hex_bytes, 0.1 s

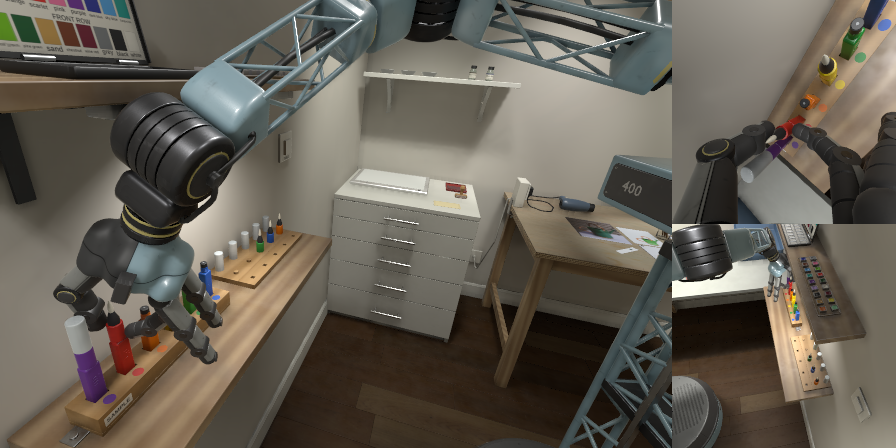R -271 327 366, -44 89 13, 89 41 21, 22, tips 0 -24 176, 30 123 158, 0 21 178, -30 124 158. Base. Camera 443, 3 41 91, 100 -7 0

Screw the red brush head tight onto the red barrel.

7FF7FC8037FA806971F65800800800800800800800800800800800800800800800
